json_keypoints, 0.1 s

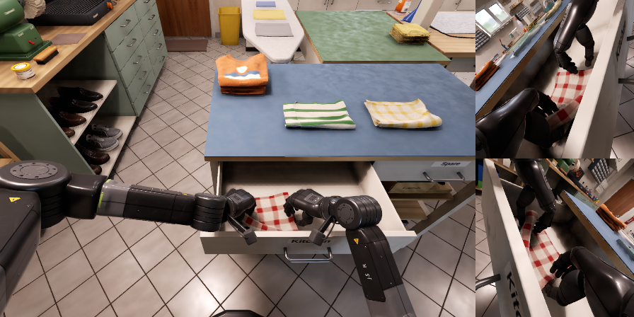R 415 -173 761, 6 5 -100, 79 61 7, 23, tips 15 28 124, 21 66 125, 4 65 125, -13 64 122, -27 67 109. L 417 -19 759, 6 -4 -100, -79 61 -7, 25, tips 15 -26 124, 21 -67 125, 4 -66 125, -12 -65 122, -28 -68 109. Base. Head 0 46. Camera 90 -1 1386, 67 0 -74, 0 -100 0
{"right": {"points": [407.7, -178.4, 880.4, 398.1, -186.1, 759.2, 431.6, -159.9, 762.4], "thumb": [14.9, 27.5, 124.4], "index": [21.0, 65.8, 125.1], "middle": [3.6, 64.6, 125.4], "ring": [-12.6, 64.1, 121.7], "little": [-27.5, 66.6, 109.2]}, "left": {"points": [409.9, -14.0, 878.8, 398.9, -5.3, 757.5, 434.4, -32.8, 760.6], "thumb": [14.7, -26.2, 124.3], "index": [20.9, -66.7, 125.3], "middle": [4.2, -65.7, 125.3], "ring": [-12.3, -65.4, 121.8], "little": [-27.9, -67.8, 109.2]}, "base": [0.0, 0.0, 0.000], "head": [-0.001, 0.799]}

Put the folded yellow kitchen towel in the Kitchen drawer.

{"right": {"points": [408.1, -177.8, 885.6, 392.2, -190.5, 764.1, 436.0, -156.2, 767.6], "thumb": [14.8, 21.1, 124.5], "index": [21.1, 72.2, 125.5], "middle": [4.1, 72.2, 125.5], "ring": [-12.6, 72.6, 121.7], "little": [-27.6, 74.8, 109.3]}, "left": {"points": [409.3, -14.2, 884.9, 394.0, -2.2, 763.3, 438.2, -36.4, 767.2], "thumb": [14.7, -20.9, 124.5], "index": [20.8, -71.9, 125.3], "middle": [4.3, -72.3, 125.5], "ring": [-12.3, -72.9, 121.2], "little": [-27.0, -75.0, 109.2]}, "base": [-0.1, 0.0, 0.000]}
